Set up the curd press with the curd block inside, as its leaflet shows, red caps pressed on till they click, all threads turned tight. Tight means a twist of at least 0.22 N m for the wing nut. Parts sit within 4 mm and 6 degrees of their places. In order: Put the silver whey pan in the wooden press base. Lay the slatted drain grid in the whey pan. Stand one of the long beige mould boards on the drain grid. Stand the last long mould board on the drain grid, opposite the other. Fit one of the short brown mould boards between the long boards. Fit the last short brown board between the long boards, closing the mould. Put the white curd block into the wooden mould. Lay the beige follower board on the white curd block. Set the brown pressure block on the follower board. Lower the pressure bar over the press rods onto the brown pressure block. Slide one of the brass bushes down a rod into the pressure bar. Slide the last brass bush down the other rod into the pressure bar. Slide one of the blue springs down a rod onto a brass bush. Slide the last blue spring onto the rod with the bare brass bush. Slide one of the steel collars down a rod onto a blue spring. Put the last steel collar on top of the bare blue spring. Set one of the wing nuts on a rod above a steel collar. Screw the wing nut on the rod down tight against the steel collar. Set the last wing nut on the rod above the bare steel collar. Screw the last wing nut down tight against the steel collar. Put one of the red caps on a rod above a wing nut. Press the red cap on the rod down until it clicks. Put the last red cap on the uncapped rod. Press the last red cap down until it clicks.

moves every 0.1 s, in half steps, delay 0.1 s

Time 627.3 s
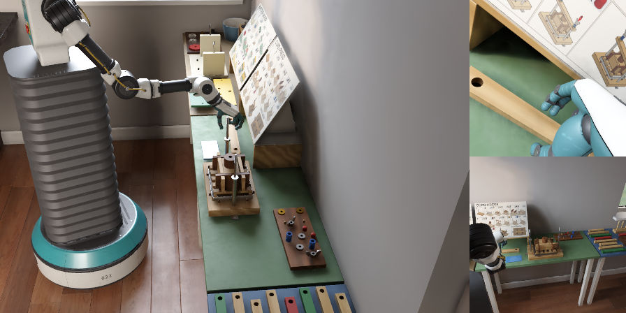C535 R502784718500600500600500509048t515515624i524578625m507579625r490540566l479539560e399728700

hold
hold
R506508502
R514520501
R518528503
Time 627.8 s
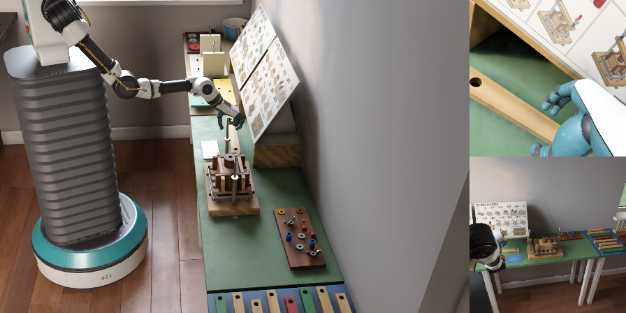C535 R503785718500600500600500509048t515515624i524578625m507579625r490540566l479539560e401726701

R516528503
R510526503
R504522502
R498514500
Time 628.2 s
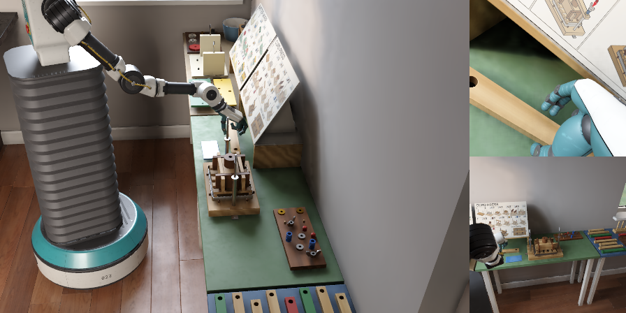C535 R506791718500600500600500509048t515515624i524578625m507579625r490540566l479539560e406722704

hold
hold
hold
Rt500505500i500495500m500495500
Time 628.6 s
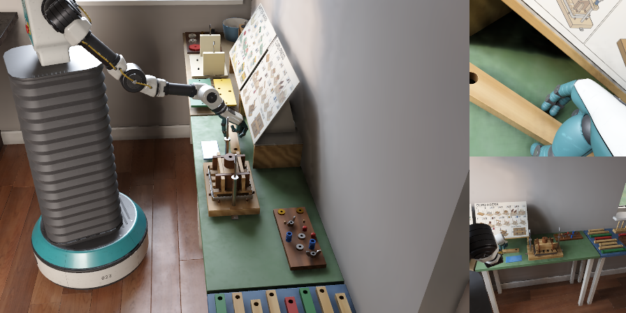C535 R506793718500600500600500509048t515515624i524578625m507579625r490540566l479539560e406722704

hold
Rt500505500
Rt500504500i500496500m500496500
Rt500504500i500496500m500496500
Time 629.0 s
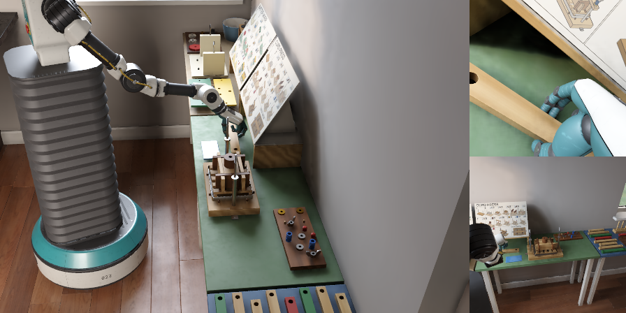C535 R506793718500600500600500509039t515520624i524573625m507574625r490540566l479539560e406722704

Rt500504500i500496500m500496500
Rt500499500i500496500m500496500
Rt500501500i499500500m499500500
Rt500506499i499498500m500499500r500500499l500500499
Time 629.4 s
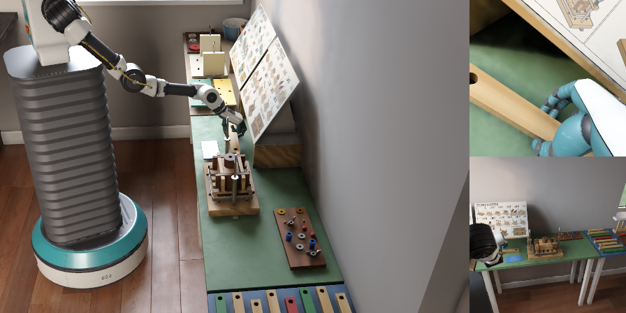C535 R506793718500600500600500509034t515521625i524570625m507570625r490540566l479539560e406722704

Rt501512498i499497499m500498499r500500497l500500497
Rt501513497i500495499m500495498l501500497
Rt501511498r500500497
Rt501511498i500493499m500494499r500500497l501501497
hold
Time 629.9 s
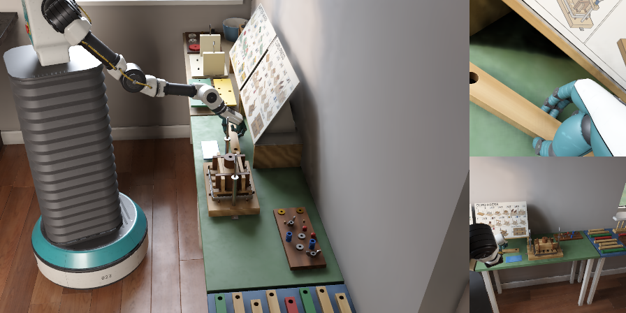C535 R506793718500600500600500509032t515523624i524570625m506570625r490540563l479539557e406722704

Ri499494499r500500497
Rr500500497l500500498
hold
hold
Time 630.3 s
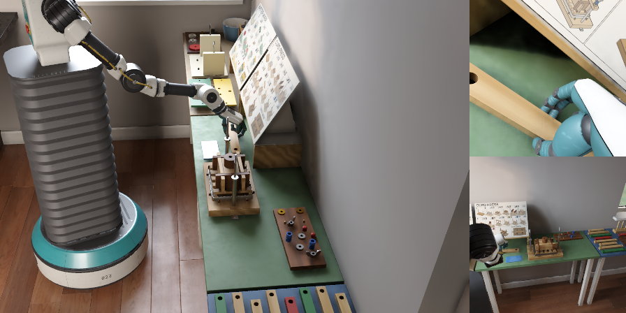C535 R506793718500600500600500509032t515523624i524570626m507570625r490540560l479540554e406722704

R496496502r500501498l500501498
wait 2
R492480501r499501499l500501499
R486464499
R480452497
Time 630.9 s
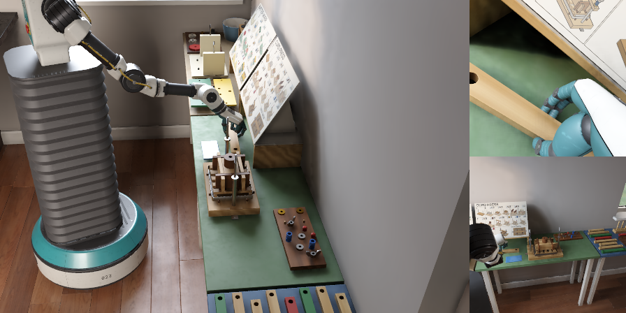C535 R506792718500600500600500509032t515523624i524570626m507570625r490541557l478541551e405723704

R475448494m499494498r500502499
R482436479
R495420462
R508408443
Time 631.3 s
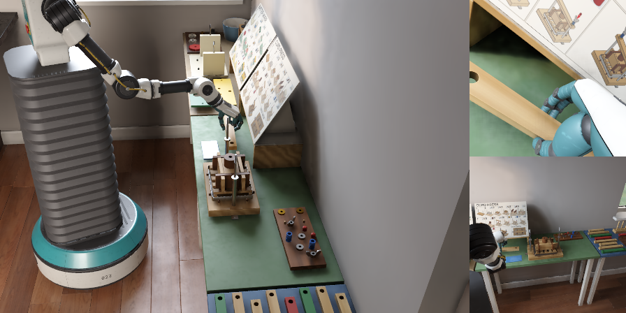C535 R502783717500600500600500509032t515523624i524570626m506570625r490543556l478542551e399728699

R515406435500498502500
R521406426
R527408424
R528412420
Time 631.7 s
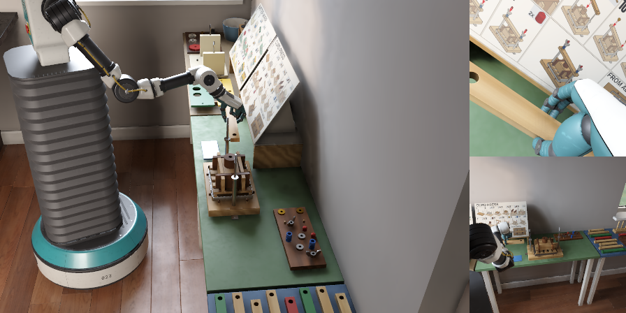C535 R505765704500600500600500509032t515523624i524570626m506570625r490543556l478542551e402726688

R528418416
R528422412
R528426410
R528428408
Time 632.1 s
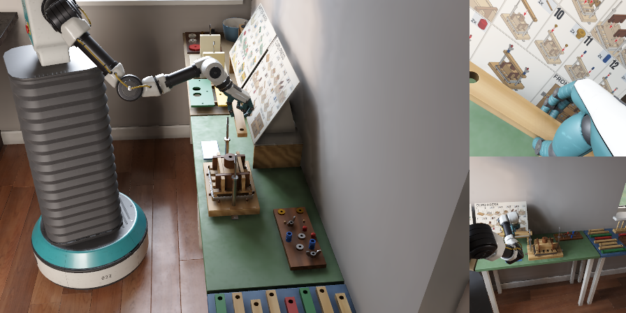C535 R511749687500600500600500510032t515523624i524570626m506570625r490543556l478542551e409718676

R523432404
R519436398500498498500
R515442395
R505450393
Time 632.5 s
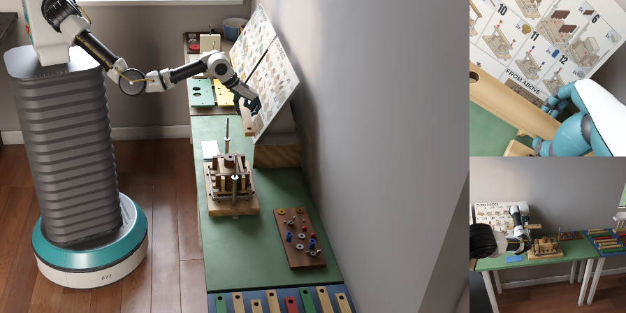C535 R517737668500600500599500510032t515523624i524570626m506570625r490543556l478542551e415707665

R494454390
R476466389
R460476393
R443492402
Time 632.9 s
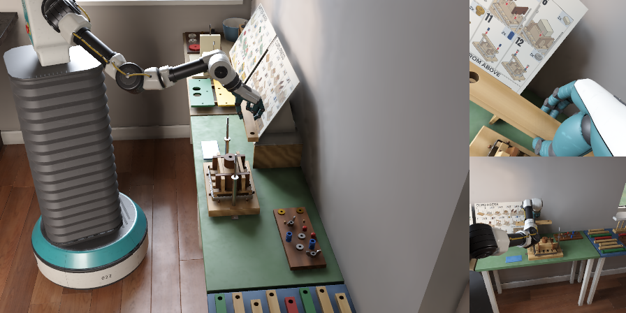C535 R517729646500600500599500511032t515523624i524570626m506570625r490543556l478542551e415697653

R436498418
R442504444
R456502467
R475500488t500511498
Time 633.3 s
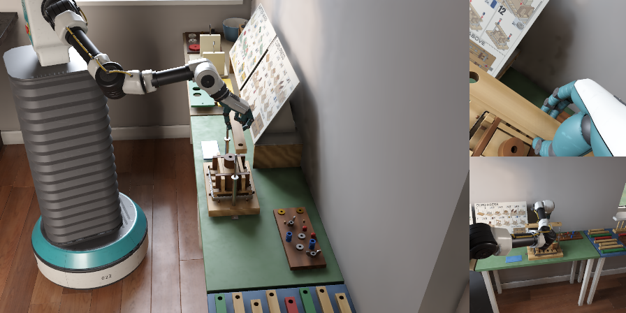C535 R505729628500600500599500511032t515523624i524570626m506570625r490543556l478542551e400687631

hold
hold
hold
hold
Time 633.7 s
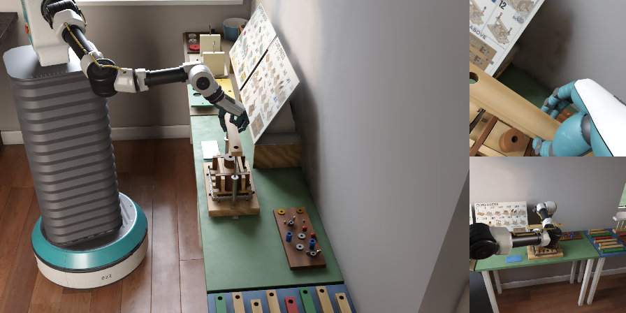C535 R504730627500600500599500511032t515523624i524570625m506570625r490543556l478542551e399685629

R494506502500498500500
R494514502
R494520502
R496522502498500500500
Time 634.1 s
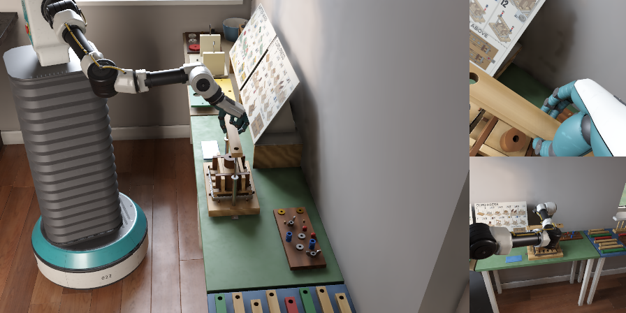C535 R504732627500600500599500511032t515523624i523570625m506570625r490543556l478542551e399687630

R496534502
R496546502
R496554502
R496558502500500500500
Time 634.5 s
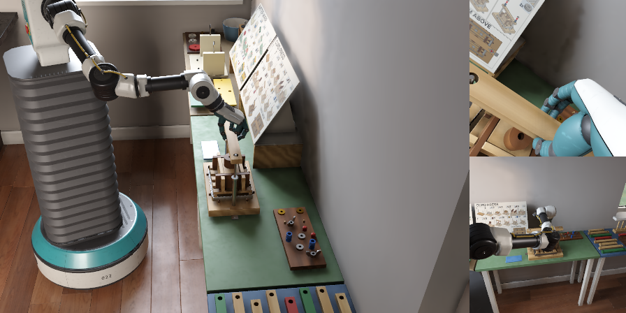C535 R503740627500600500599500512032t515523624i523570625m506570625r490543556l478542551e399692633

R496556504
R496550502
R496536502
R498522502
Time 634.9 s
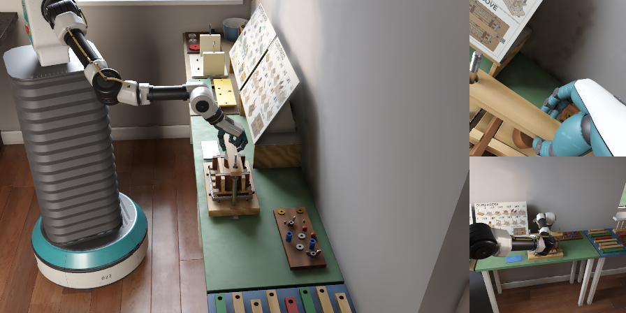C535 R503751627500600500599500512032t515523624i523570625m506570625r490543556l478542551e400697636

R498508502
R496500502
hold
hold
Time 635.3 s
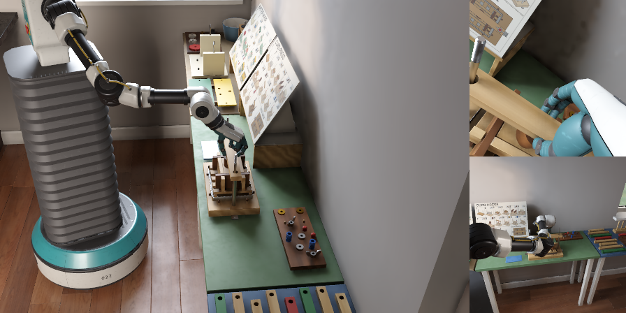C535 R503754627500600500599500512032t515523624i523570625m506570625r490543556l478542551e400699638

hold
R496498502
R496504502t500509498i500496499m500496498
R496504502500502500500t500503500i500499500m500499500
Rt500499500i500501500m500501500
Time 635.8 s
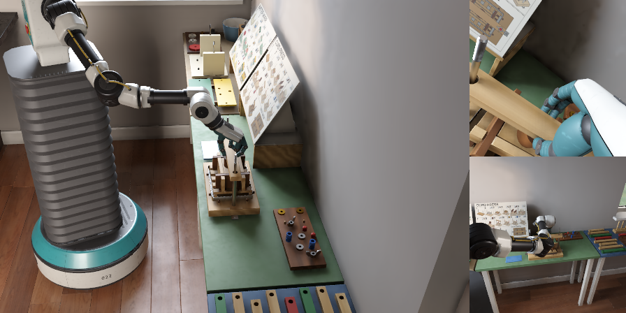C535 R503755627500600500599500512032t515523624i524569625m506570625r490543556l478542551e400700639

Rt500497500i500504500m500503500
Rt500497500i500504500m500504500
hold
Rr500499502l500499501
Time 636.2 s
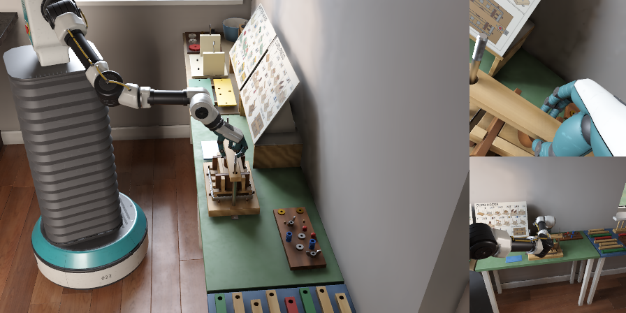C535 R503755627500600500599500511038t515520625i524573625m506572625r490543556l478542551e400700639

Rr500498506l501498505
Rr500499504l500499504
Rt501500500r500497504l501498504
Rr500498504l501498503
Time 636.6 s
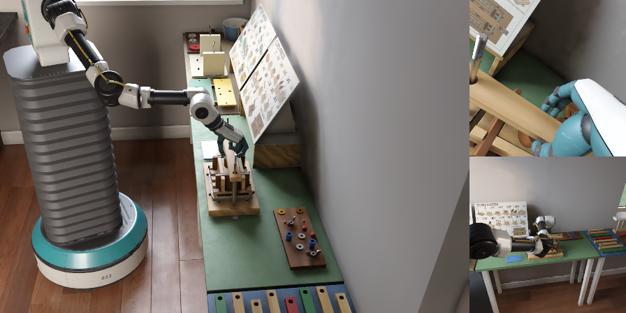C535 R503756627500600500599500511040t514519625i524574626m506574625r490541560l478540554e400700639

hold
Rl500500502
Rr500500502
R496484502l500500501
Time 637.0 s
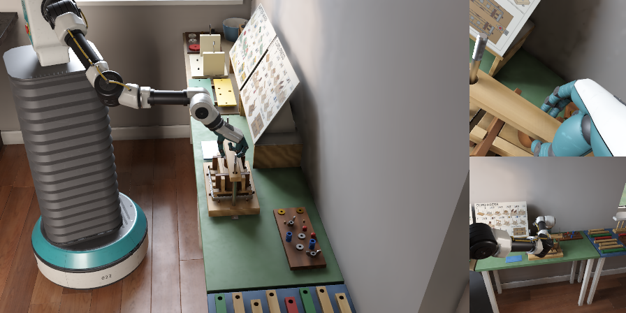C535 R503756627500600500599500511040t515519625i524574626m506574625r490539564l479538558e400700639

R496464502l500500501
R495448520500498500500r500501501l500500501
R492444551500496500500l500501501
R486448583500492500500
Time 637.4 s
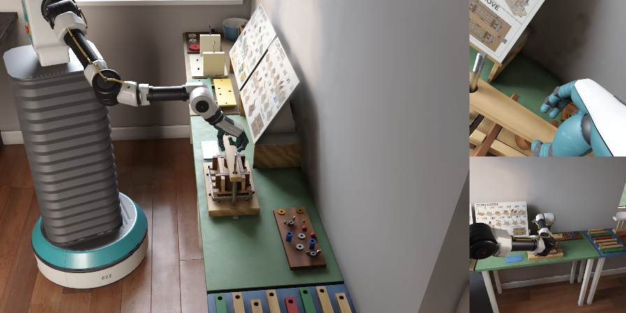C535 R503748631500600500599500512040t515519625i524574626m506574625r490540566l478539559e398697635

R485448599500490500500
R485448607500490500500
R486448609500490500500
R483448607502490500500
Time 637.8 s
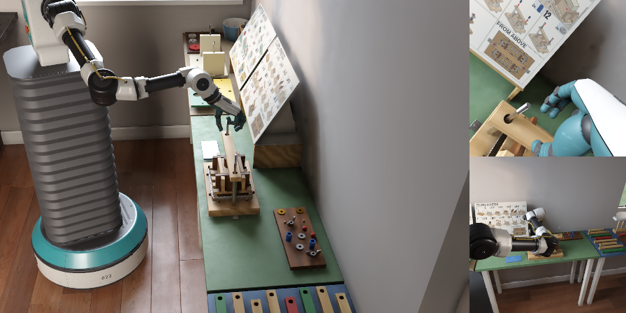C535 R500739649500600499598500518040t515519625i524574626m506574625r490540566l478539560e397696633

R481444606502490500500
R475442598502490500500
R468440590500490502500
R465448567500492502500
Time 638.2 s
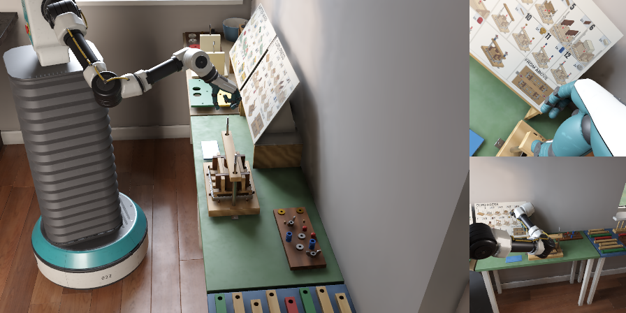C535 R495727671500600500597500525040t515519625i524574626m506574625r490540566l478539560e399700637

R463462541500494500500
R469480516500496500500
R482490503
hold
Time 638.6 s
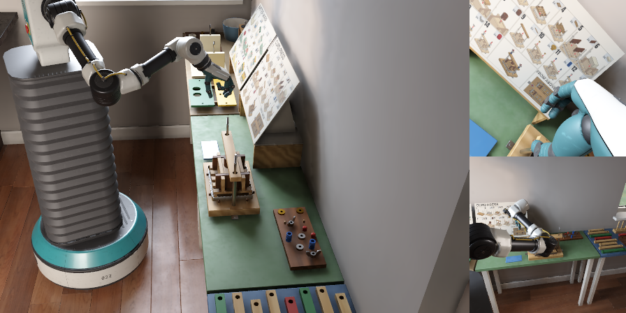C535 R490723676500600500596500528040t515519625i524574626m506574625r490540566l478539560e397696633

hold
hold
hold
hold
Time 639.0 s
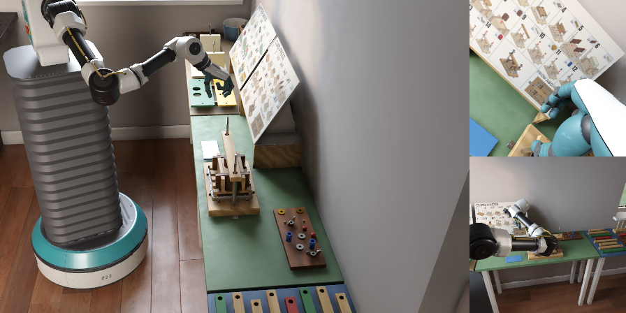C535 R490723676500600500596500528040t515519625i524574626m506574625r490540566l478539560e397696633

R500498504
hold
hold
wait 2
B500499501
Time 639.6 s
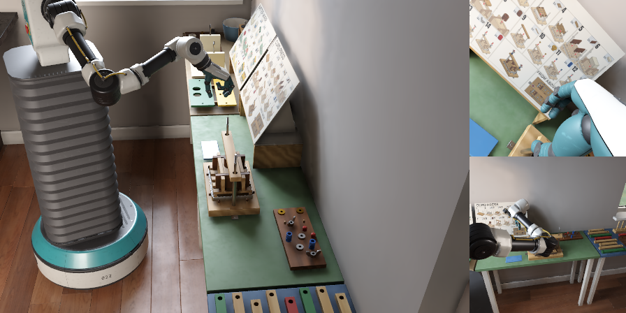C535 R490723676500600500596500528040t515519625i524574626m506574625r490540566l478539560e397697634

B499497502
B497495502
B496493503
B495492505
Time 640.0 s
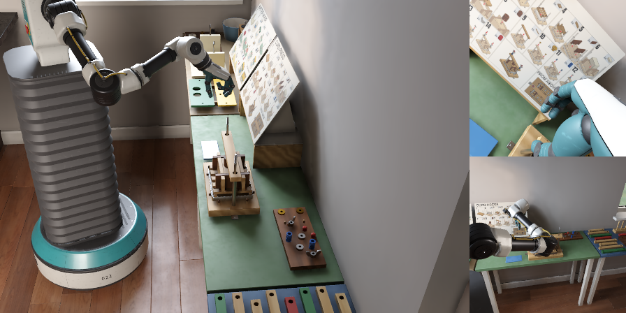C535 R490723676500600500596500528040t515519625i524574626m506574625r490540566l478539560e398697633

B494489506
B493487507
B493485508
B492484509
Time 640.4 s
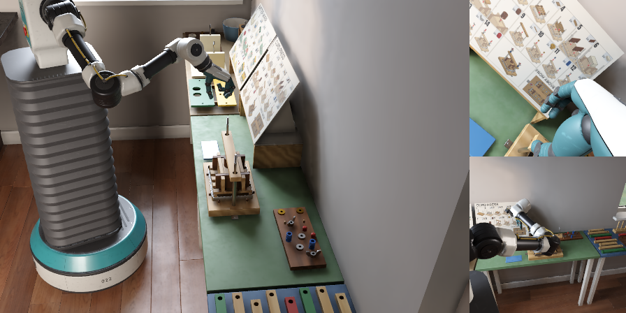C535 R491723673500600500595500530040t515519625i524574626m506574625r490540566l478539560e399697629

R498496502 B490482510
B489480511
B489478513
B488476514
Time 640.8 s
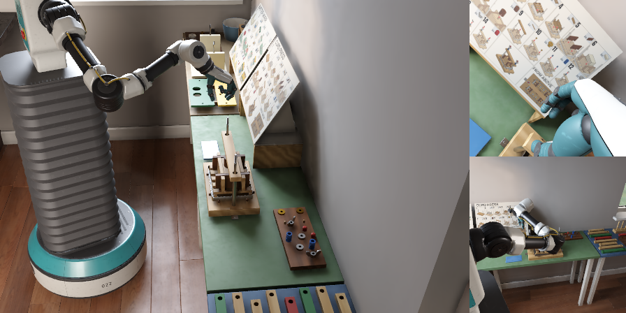C535 R492723670500600500595500533040t515519625i524574626m506574625r490540566l478539560e402696623

B487475514
B486473514
B485471515
B484470517
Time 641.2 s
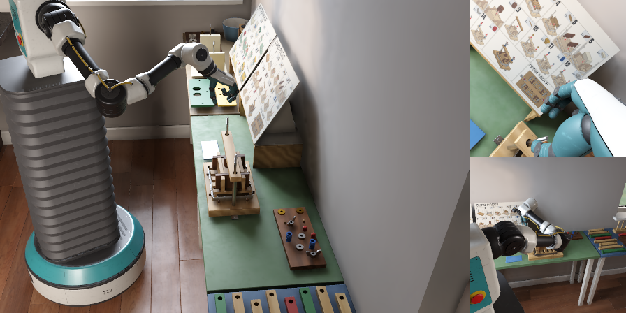C535 R495723664500600500593500537040t515519625i524574626m506574625r490540566l478539560e407696611

B484469518
B483467518
B483466518
B482465519
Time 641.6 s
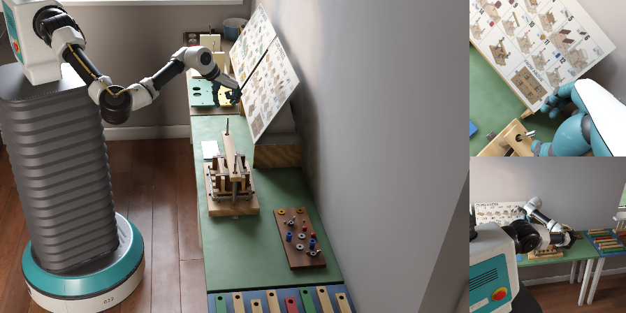C535 R498723658500600500591500541040t515519625i524574626m506574625r490540566l478539560e412696603

B481463520
B481462521
B481462521
B480462521
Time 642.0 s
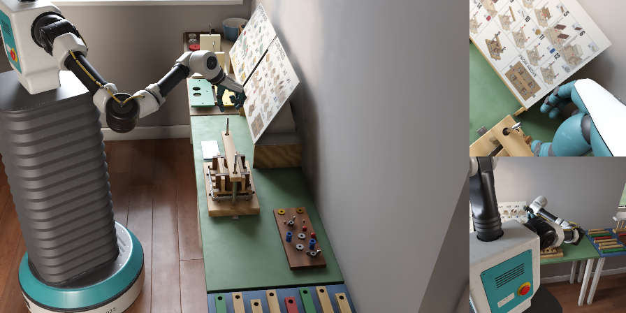C535 R502723650500600500588500547040t515519625i524574626m506574625r490540566l478539560e421696588

B479460522
B479460523
B479459523
B479458523
